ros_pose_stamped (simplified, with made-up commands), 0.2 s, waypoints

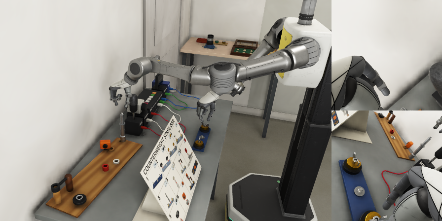R 476 164 899, 0 0 -100, 84 55 0, 10, tips 15 31 134, 16 69 136, 7 47 81, -11 43 72. L 873 338 1035, 0 1 -100, -97 26 0, 21, tips 14 -25 134, 17 -76 135, 7 -47 80, -11 -44 72. Base. Camera 496 1581 1703, 12 -87 -48, -99 -15 3
right_pose: {position: {x: 0.4765, y: 0.1637, z: 0.8988}, orientation: {x: -0.476, y: -0.880, z: 0.000, w: 0.000}}
right_gripper: {position: 0.0104}
right_thumb: {thumb_x: 0.0154, thumb_y: 0.0313, thumb_z: 0.1341}
right_index: {index_x: 0.0164, index_y: 0.0691, index_z: 0.1359}
right_middle: {middle_x: 0.0067, middle_y: 0.0468, middle_z: 0.0807}
right_ring: {ring_x: -0.0107, ring_y: 0.0431, ring_z: 0.0717}
left_pose: {position: {x: 0.8735, y: 0.3377, z: 1.0346}, orientation: {x: -0.610, y: 0.792, z: 0.004, w: 0.002}}
left_gripper: {position: 0.0209}
left_thumb: {thumb_x: 0.0143, thumb_y: -0.0246, thumb_z: 0.1343}
left_index: {index_x: 0.0168, index_y: -0.0763, index_z: 0.1355}
left_middle: {middle_x: 0.0065, middle_y: -0.0471, middle_z: 0.0799}
left_ring: {ring_x: -0.0106, ring_y: -0.0436, ring_z: 0.0715}
base: {forward: 0.0000, left: 0.0000, turn_left: 0.000}

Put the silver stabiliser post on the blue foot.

right_pose: {position: {x: 0.4762, y: 0.1640, z: 0.8989}, orientation: {x: -0.476, y: -0.880, z: 0.000, w: 0.000}}
right_gripper: {position: 0.0108}
right_thumb: {thumb_x: 0.0155, thumb_y: 0.0308, thumb_z: 0.1347}
right_index: {index_x: 0.0161, index_y: 0.0696, index_z: 0.1359}
right_middle: {middle_x: 0.0065, middle_y: 0.0470, middle_z: 0.0798}
right_ring: {ring_x: -0.0099, ring_y: 0.0435, ring_z: 0.0714}
left_pose: {position: {x: 0.8726, y: 0.3379, z: 1.0351}, orientation: {x: -0.610, y: 0.792, z: 0.004, w: 0.002}}
left_thumb: {thumb_x: 0.0149, thumb_y: -0.0245, thumb_z: 0.1344}
left_index: {index_x: 0.0166, index_y: -0.0764, index_z: 0.1355}
left_middle: {middle_x: 0.0063, middle_y: -0.0465, middle_z: 0.0791}
left_ring: {ring_x: -0.0106, ring_y: -0.0436, ring_z: 0.0710}
base: {forward: 0.0000, left: 0.0000, turn_left: 0.001}
